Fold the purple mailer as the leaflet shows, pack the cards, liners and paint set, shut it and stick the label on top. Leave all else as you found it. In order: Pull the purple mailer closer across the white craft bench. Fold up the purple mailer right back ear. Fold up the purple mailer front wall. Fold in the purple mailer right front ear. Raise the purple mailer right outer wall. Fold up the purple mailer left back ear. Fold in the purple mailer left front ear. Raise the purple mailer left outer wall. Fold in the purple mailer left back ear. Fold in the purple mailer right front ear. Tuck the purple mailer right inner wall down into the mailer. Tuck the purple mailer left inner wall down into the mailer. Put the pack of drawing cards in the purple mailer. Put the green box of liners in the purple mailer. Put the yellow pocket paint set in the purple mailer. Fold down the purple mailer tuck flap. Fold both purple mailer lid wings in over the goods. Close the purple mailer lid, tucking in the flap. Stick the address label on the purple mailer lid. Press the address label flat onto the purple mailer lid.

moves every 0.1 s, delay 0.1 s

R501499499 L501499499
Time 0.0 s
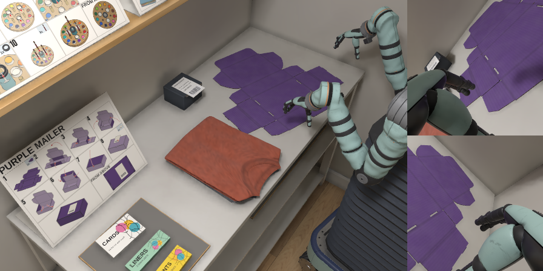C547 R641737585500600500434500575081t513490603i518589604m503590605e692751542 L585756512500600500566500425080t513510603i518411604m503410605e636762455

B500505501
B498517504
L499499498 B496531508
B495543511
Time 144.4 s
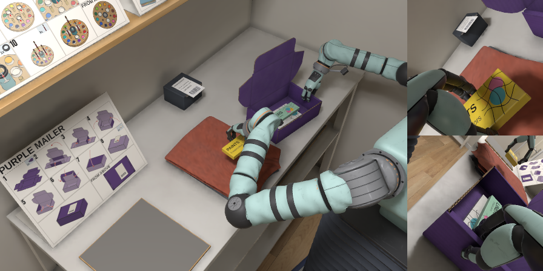C547 R606773557501600500424501435003t513531604i518546606m503547605e685728537 L534761486500600499569499428049t513492604i518430605m503430605e528732400

L529499543501503500500t502469494i500520497
L529499542t502471494i500519497m500510498
L529499542501502500500t502473495i500517498m500509499
L531499541t502475496i499516498
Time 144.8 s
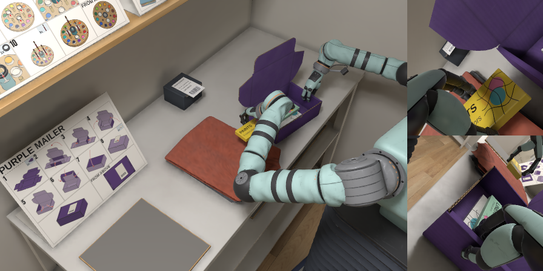C547 R606773557501600500424501435003t513531604i518546606m503547605e685728537 L546761506500600499567499426049t513492604i518431605m504430605e535734421

L533500539501501500500t501477496i499515498m500508499
L535500537t501478497
L536501535i500514499m500507499
L536501535
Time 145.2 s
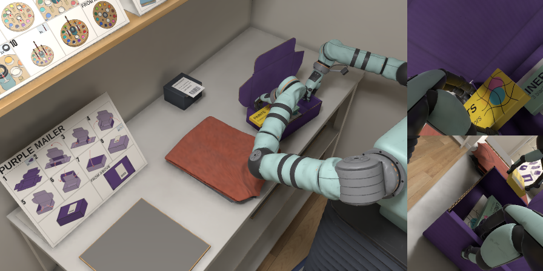C547 R606773557501600500424501435003t513531604i518546606m503547605e685728537 L561762524499600498566499424049t513492604i517430605m503430605e547732440

L535501534
L531501529t502475496i500516498m500509498
L524501522t502472495i499518497m500510498
L513500511t502470494i499519497
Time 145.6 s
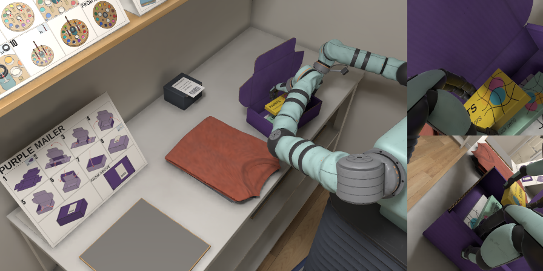C547 R606773557501600500424500435003t513531604i518546606m503547605e685728537 L576763540499600498566499424049t513492604i518430606m503430605e562727454

L503499502
hold
Lt502471494
hold
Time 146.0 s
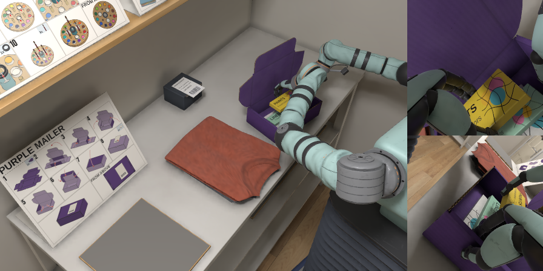C547 R606773557501600500424501435003t513531604i518546606m503547605e685728537 L579763543499600499565500424049t513492604i517431606m503430605e566726456

hold
Lt502473495i500518497
L499498497
Lt502474495i500517497m500509498
L499498498t501475496i499516498
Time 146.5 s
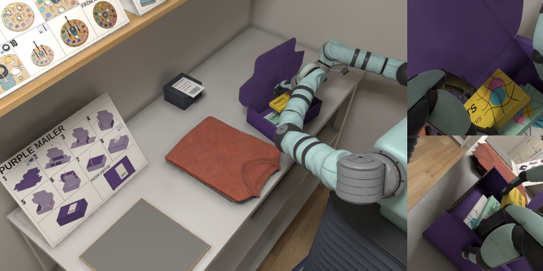C547 R606773557501600500424501435003t513531604i518546606m503547605e685728537 L579763543499600500565500424049t513492604i518431606m503430605e565726456

hold
Lt501476496i499515498m500508498
L500503498i500515498
L500513498
L500521498t501475496i500516498e501504499
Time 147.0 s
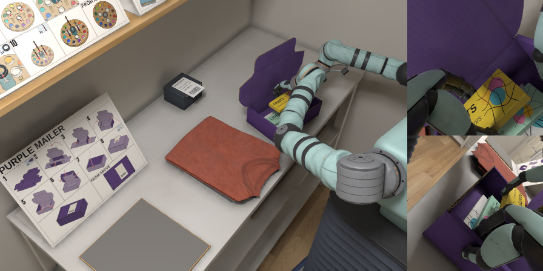C547 R606773557501600500424501435003t513531604i518546606m503547605e685728537 L579764543499600499566500424049t513492604i517430605m503430605e565726456

L500523498
Rt504522490i499485493m501494497 L499520499
Rt500502500i500498500m500499500 L500515499
R500492498t500499500i499501500m500501500 L500509498t501486498i500509499m500505499
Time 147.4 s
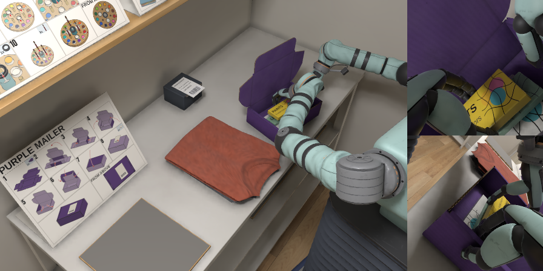C547 R606773557501600500424501435004t513531604i518546606m503547605e685728537 L579774543499600499566500425049t512492604i518430605m503430605e566729455

R500479498t499499500i499502500m499502500 L500503497t500499500i500501500m500501500
R500466499500502501500t500501499i499500499m500500499 L500496497t500501500i500499500m500499500
R498458499500505501500t500501499i500500499m500500499 L500487498t500501500i500498500m500498500
R497460500500510502500t500496500i500506500m500505500 L500474498500501500500i500499500
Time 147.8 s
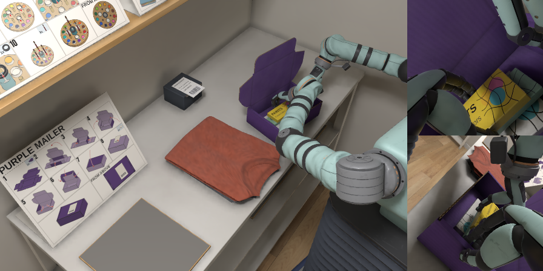C547 R606766557500600500423500436008t513528604i518548606m503549605e686725539 L579776543499600500566500424052t512494604i518429605m503429605e567729455

R496469500500514503500t500490500i500511500m500511500 L499461496500503500500t500501500i500498500m500498500
R496476500500517503500t500495501i500506500m500506501 L495461493501507501500t500507500i500494500m500494500
R495478500501518503500t500493500i500508499m500508500 L490473488502513502500t500506500m500495500e474494490
R494479500501518504500t500497500i500503500m500503500 L486484484502516502500t500503500i500497500m500497500
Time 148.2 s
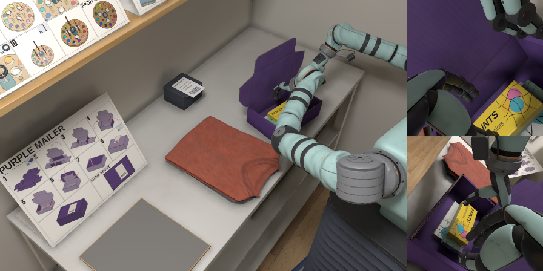C547 R605752558497600501412498453021t513523604i518556605m503556605e691719541 L578763542499600500561501421057t512496604i518427606m503426605e562727454

R494479500500518504500t500496500i500504500m500504500 L485489482501518502500t500499500
R495479500500518504500i500502500 L485491482501519502500t500497500m501501500
R496479501501518504500 L485492483502518502500t501490500i500505500m501504500
R495478501500518504500i500501500 L486491483502518502500t500497500i500503500m500503500
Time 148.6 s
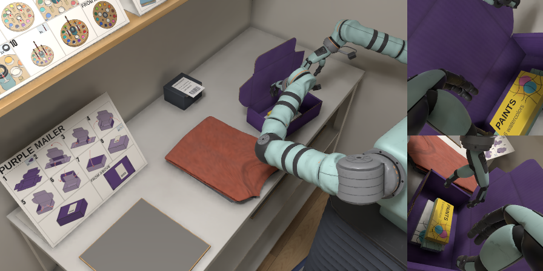C547 R602743558492600503402493480029t513519604i518560605m503560605e695716541 L571757535496600504538505408062t512498604i518423605m503423605e549727445

R495478500500518504500t500499500 L486491482501519502500t501491500i500505500m500504500
R495479500501518503500i500501500m500501500 L485491482501519502500t500501500i500501500m500502500
R495479500501518503500t500499500 L485492483502518502500
R494479500501518504500 L485492483502518502500t500502500i500501500m500501500
